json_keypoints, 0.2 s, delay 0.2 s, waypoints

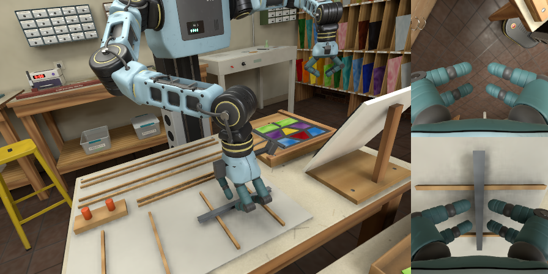R 545 -290 859, 1 0 -100, 97 -24 1, 22, tips 19 -19 109, 19 19 109, -19 19 109, -19 -19 109. L 397 332 980, 0 0 -100, -86 -51 0, 20, tips 19 18 109, 19 -18 109, -19 -18 109, -19 18 109. Base. Camera 818 -554 1211, -74 52 -43, 62 77 -13
{"right": {"points": [544.7, -290.0, 978.9, 525.2, -285.3, 858.8, 565.6, -295.5, 859.1], "thumb": [18.6, -19.1, 109.0], "index": [18.6, 18.8, 108.7], "middle": [-18.6, 19.0, 108.9], "ring": [-18.6, -18.9, 108.7]}, "left": {"points": [397.2, 331.9, 1099.5, 380.0, 321.5, 979.6, 414.3, 341.7, 979.5], "thumb": [18.5, 18.1, 108.8], "index": [18.6, -17.9, 109.0], "middle": [-18.6, -17.7, 108.8], "ring": [-18.6, 17.5, 108.7]}, "base": [0.0, 0.0, 0.000]}

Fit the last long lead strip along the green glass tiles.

{"right": {"points": [544.8, -290.2, 976.9, 529.6, -286.4, 856.8, 561.3, -294.3, 857.0], "thumb": [18.6, -14.1, 109.0], "index": [18.6, 13.8, 108.7], "middle": [-18.6, 14.0, 108.9], "ring": [-18.6, -13.9, 108.7]}, "left": {"points": [396.7, 332.0, 1099.4, 379.9, 321.5, 979.4, 414.0, 342.0, 979.4], "thumb": [18.5, 18.0, 108.8], "index": [18.6, -18.0, 108.9], "middle": [-18.6, -17.7, 108.7], "ring": [-18.6, 17.6, 108.6]}, "base": [-0.1, 0.1, 0.000]}
